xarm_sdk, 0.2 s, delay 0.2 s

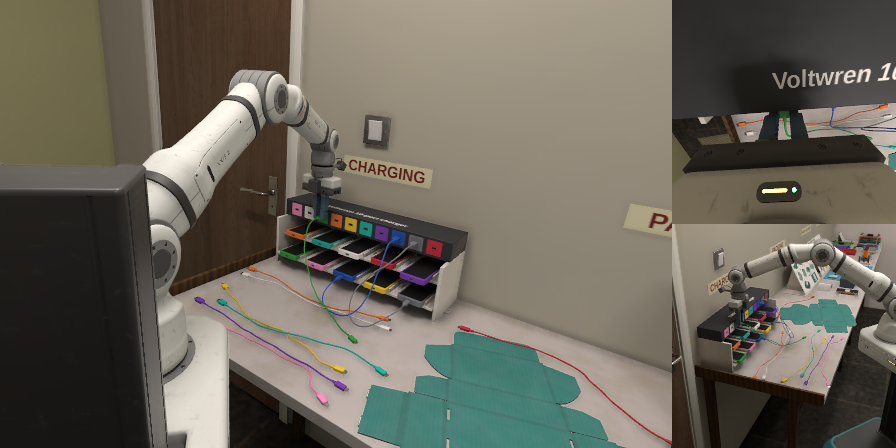R 632 -400 187, -1 0 -100, -76 -65 1, 14. Base. Camera -480 -135 537, 91 -26 -31, -25 -97 7
arm.set_servo_cartesian([632.1, -400.1, 187.0, 179.7, 0.1, -49.8])
arm.set_gripper_position(108)
base.move(0.0, 0.0, 0.0)

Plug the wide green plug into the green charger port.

arm.set_servo_cartesian([632.3, -400.0, 186.9, 179.5, -0.4, -49.9])
arm.set_gripper_position(226)
